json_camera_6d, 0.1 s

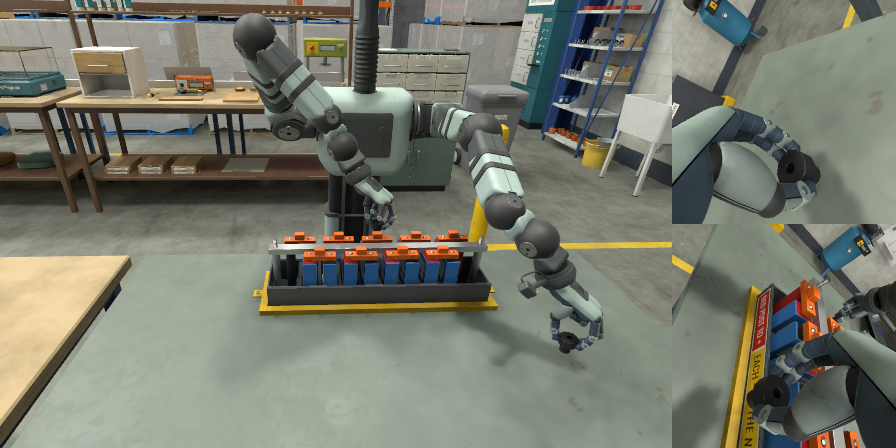R 103 -4 940, -2 88 47, 89 23 -39, 24, tips 12 20 104, 20 56 106, 6 58 106, -8 36 47. L 428 211 705, -2 89 46, -88 -24 41, 25, tips 13 -19 104, 20 -56 105, 6 -57 105, -9 -37 47. Base. Camera 572, 2 -88 -47
{"right": {"position": [0.103, -0.004, 0.940], "rotation": [0.452, -0.407, 0.794, 0.892, 0.228, -0.391], "gripper": 0.024, "thumb": [0.012, 0.020, 0.104], "index": [0.020, 0.056, 0.106], "middle": [0.006, 0.058, 0.106], "ring": [-0.008, 0.036, 0.047]}, "left": {"position": [0.428, 0.211, 0.705], "rotation": [-0.476, 0.400, -0.783, -0.879, -0.235, 0.414], "gripper": 0.025, "thumb": [0.013, -0.019, 0.104], "index": [0.020, -0.056, 0.105], "middle": [0.006, -0.057, 0.105], "ring": [-0.009, -0.037, 0.047]}, "base": [0.000, 0.000, 0.000]}

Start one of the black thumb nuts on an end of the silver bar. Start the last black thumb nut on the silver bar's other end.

{"right": {"position": [0.089, -0.024, 0.912], "rotation": [0.521, -0.389, 0.760, 0.853, 0.261, -0.451], "gripper": 0.010, "thumb": [0.014, 0.039, 0.099], "index": [0.019, 0.047, 0.103], "middle": [0.005, 0.048, 0.102], "ring": [-0.008, 0.036, 0.047]}, "left": {"position": [0.419, 0.178, 0.715], "rotation": [-0.563, 0.375, -0.737, -0.826, -0.276, 0.491], "gripper": 0.010, "thumb": [0.014, -0.037, 0.099], "index": [0.018, -0.047, 0.103], "middle": [0.005, -0.050, 0.102], "ring": [-0.009, -0.037, 0.047]}, "base": [0.000, 0.000, 0.000]}
